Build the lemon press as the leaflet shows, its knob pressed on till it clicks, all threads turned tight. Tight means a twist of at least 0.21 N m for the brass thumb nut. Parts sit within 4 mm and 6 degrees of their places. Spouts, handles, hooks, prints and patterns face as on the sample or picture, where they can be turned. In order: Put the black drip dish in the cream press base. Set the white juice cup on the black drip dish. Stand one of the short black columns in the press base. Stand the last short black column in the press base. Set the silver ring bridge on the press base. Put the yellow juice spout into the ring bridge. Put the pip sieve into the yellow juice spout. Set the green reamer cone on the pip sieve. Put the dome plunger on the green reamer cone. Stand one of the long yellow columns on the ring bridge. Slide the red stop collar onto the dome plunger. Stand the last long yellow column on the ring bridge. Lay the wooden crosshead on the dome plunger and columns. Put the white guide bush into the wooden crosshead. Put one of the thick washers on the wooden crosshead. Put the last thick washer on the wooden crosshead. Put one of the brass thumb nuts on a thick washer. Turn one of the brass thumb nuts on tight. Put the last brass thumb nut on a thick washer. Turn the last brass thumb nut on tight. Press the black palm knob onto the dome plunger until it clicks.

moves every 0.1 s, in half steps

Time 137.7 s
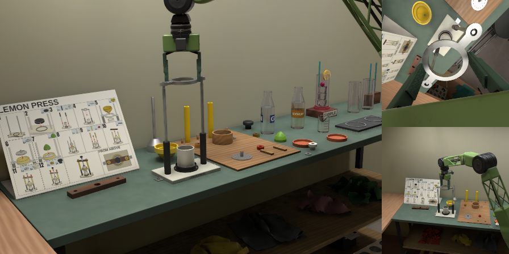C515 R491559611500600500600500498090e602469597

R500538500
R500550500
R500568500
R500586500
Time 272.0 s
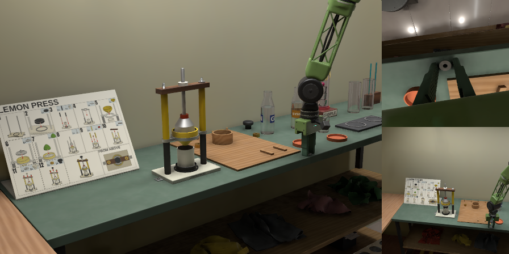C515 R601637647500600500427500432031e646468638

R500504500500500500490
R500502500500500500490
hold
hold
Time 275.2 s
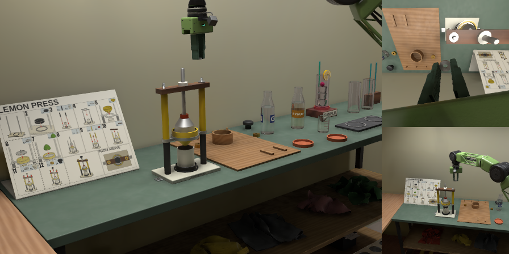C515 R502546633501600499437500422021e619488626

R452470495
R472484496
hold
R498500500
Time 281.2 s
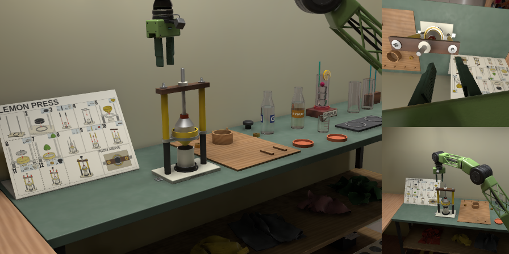C515 R479547607500600499443500418041e593493604

R529524578
R531554582
R529568582
R529574580
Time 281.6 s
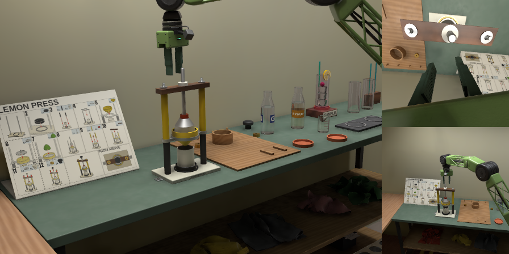C515 R485558625500600499443500418041e599488612

R529576578502500500500
R527578576
R527576574
R527578576
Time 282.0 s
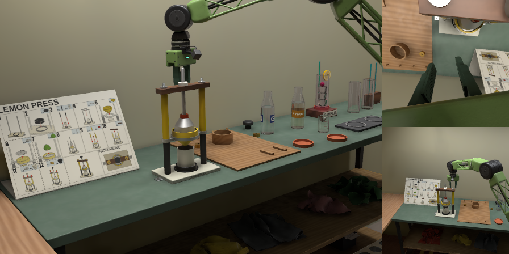C515 R491575641500600500443500418041e601487621

R529576576
R529578576
R527580574
R525582572
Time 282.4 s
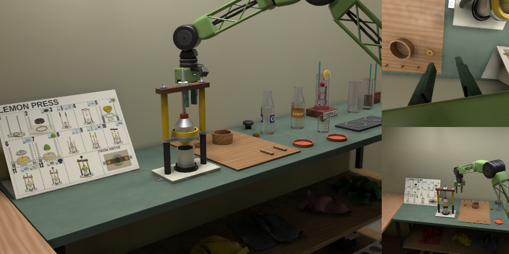C515 R497592657500600500443500418041e602488630

R523584570
R524588564
R520592557
R517594545
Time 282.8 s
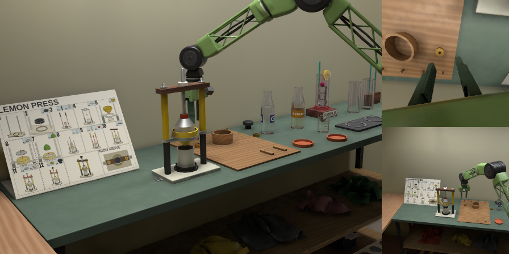C515 R501611670500600500443500418041e599493638

R512592533
R507568518
R503544508
R502518502
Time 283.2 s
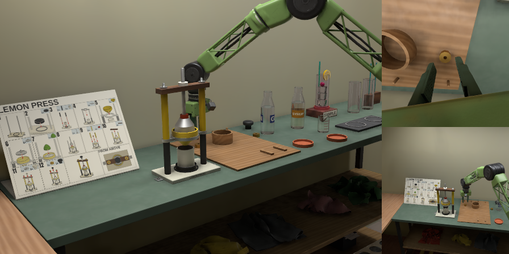C515 R503624674500600500443500418041e595499643

R500506500
hold
hold
R500510500
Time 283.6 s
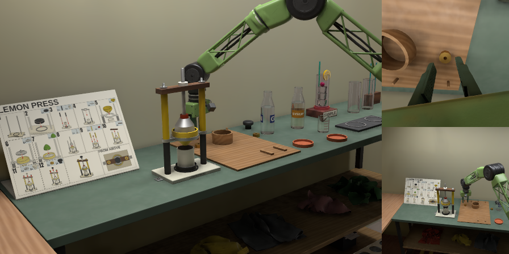C515 R502625674500600500443500418041e595499643

R500524500
R500540500
R500546500
R500538500
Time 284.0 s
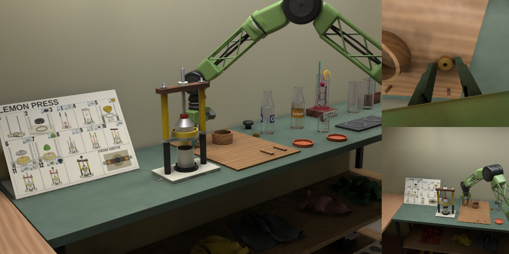C515 R503633674501600500443500418041e592502644

R500522500
R500508500500500502500
hold
hold
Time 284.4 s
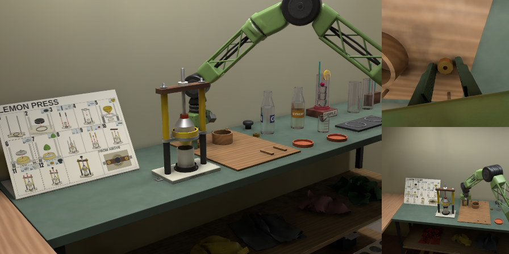C515 R502635674500600500443500418041e591503644

hold
R500500500500500500478
hold
hold
hold
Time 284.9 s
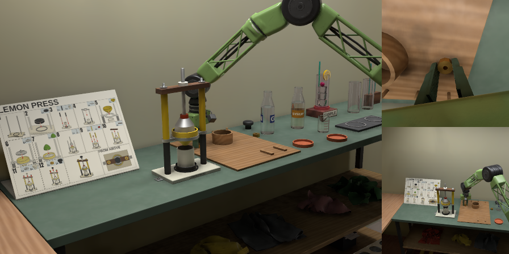C515 R502635674500600500443500418028e591503644

hold
hold
R500498500500500500490
R500486500
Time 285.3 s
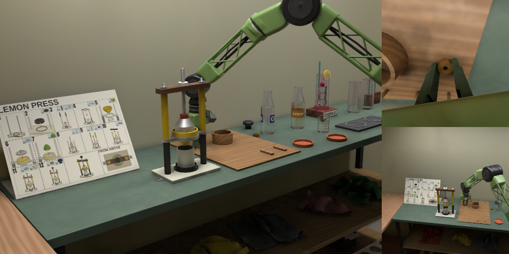C515 R502635674500600500443500418027e591503644

R500470500
R498440498
R496416498
R492398493
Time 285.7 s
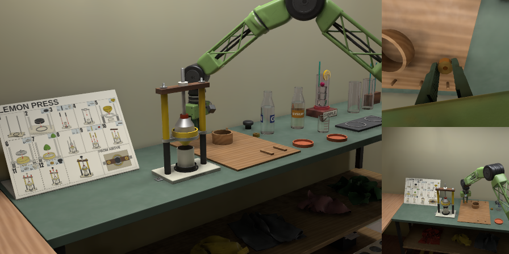C515 R502623673500600500443500418026e595498643

R485398491
R475396486
R467400482
R458406475
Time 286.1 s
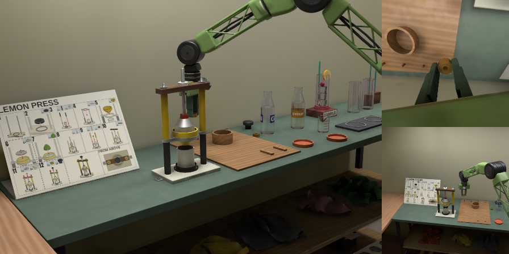C515 R497601671500600500443500418026e599493639

R448412469
R440424460
R437430452
R442434438
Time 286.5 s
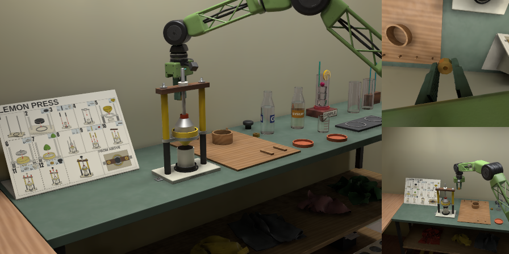C515 R485584662500600500443500418026e595496634

R453438429
R463440417
R472444414
R482446409
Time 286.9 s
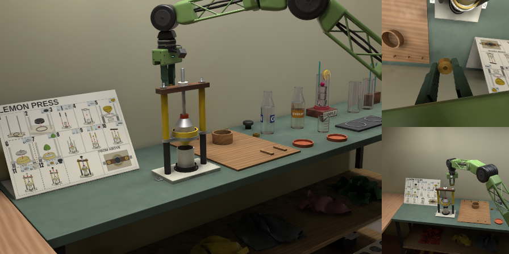C515 R477571646500600500443500418026e591498625

R488450405
R494452403
R496454404
R500454402
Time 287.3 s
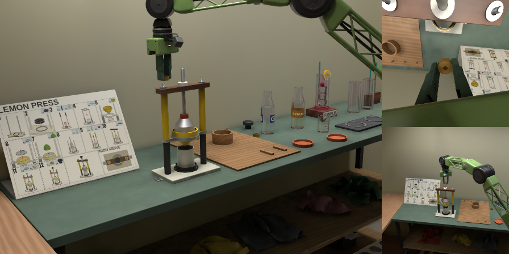C515 R476561625500600500443500418026e591496614

R502456402
R502460406
R502462416
R500472438
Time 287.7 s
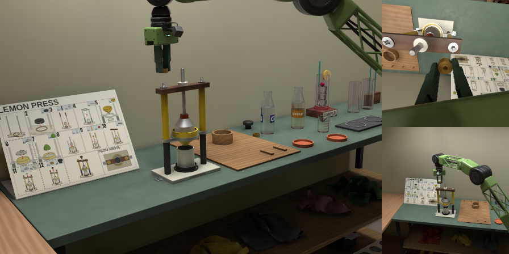C515 R476552605500600500443500418026e592495603

R501482460
R501492484
R500498494
hold
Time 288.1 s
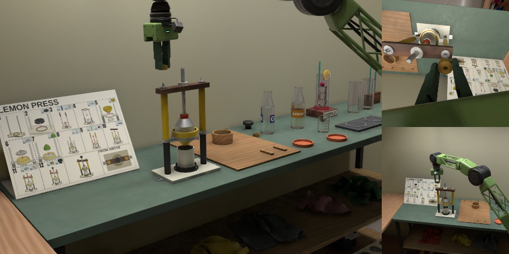C515 R476549600500600500443500418026e592495601

hold
hold
R500510502
R500522502
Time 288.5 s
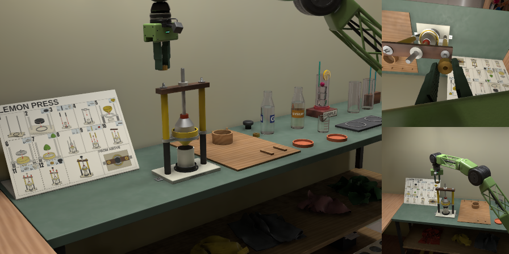C515 R476550600500600500443500418026e592495601

R500534500
R500536500
R500532500
R500524500
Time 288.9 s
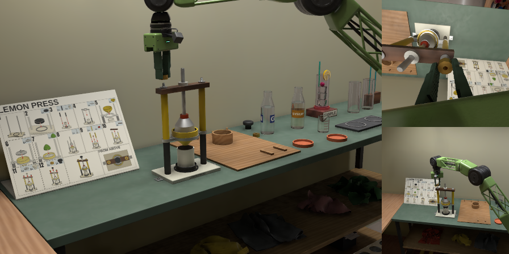C515 R476558600500600500443500418026e592495601

R500516500
R500514500
R500512500
R500510500
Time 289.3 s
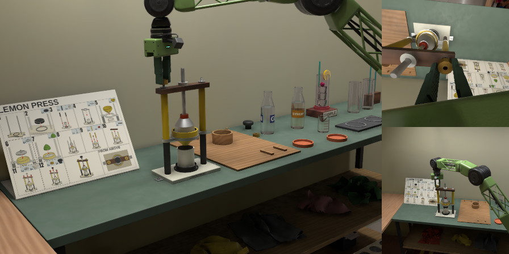C515 R476561600500600500443500418026e592495601

R500506500
hold
hold
R500502500500534500500
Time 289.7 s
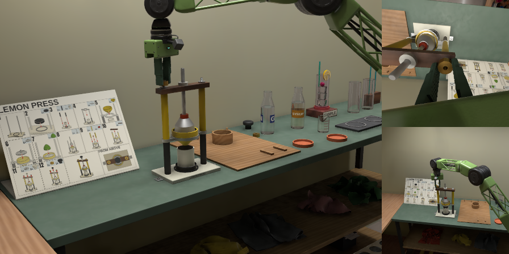C515 R476561600500600500443500418026e592495601

R500502500500568500500
R500502500500582500500
R500502500500584500500
R500502500500584500500
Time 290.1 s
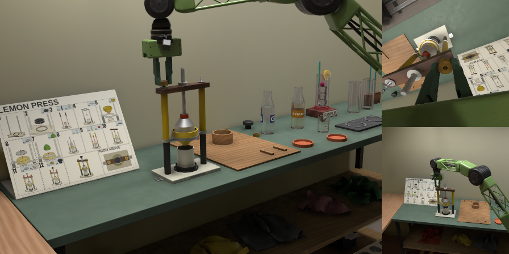C515 R476561600500600500408500460026e592494601

R500502500500584500500
R498502500500584500500
R498502500500582500500
R498502500500582500500
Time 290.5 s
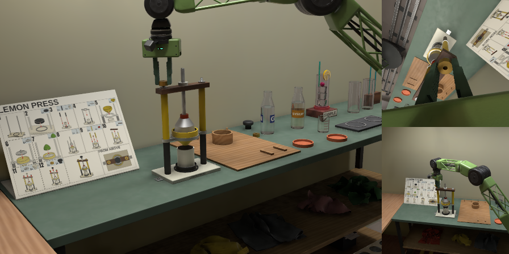C515 R476561600500600500402500520026e592495601

R498502500500584500500
R498502500500584500500
R498502500500584502500
R498502500500582502500
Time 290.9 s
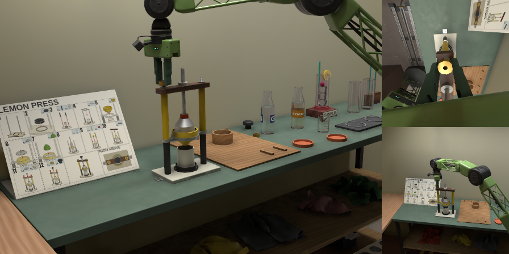C515 R476562600500600500426500567026e592495601

R498502500500582500500
R498502500500584500500
R498502500500584502500
R498502500500584502500
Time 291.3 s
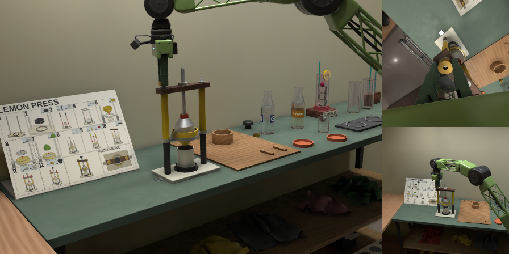C515 R476562600500600500486500599026e592495601

R498500500500582500500
R498500500500582500500
R498500502500584502500
R498500502500584502500
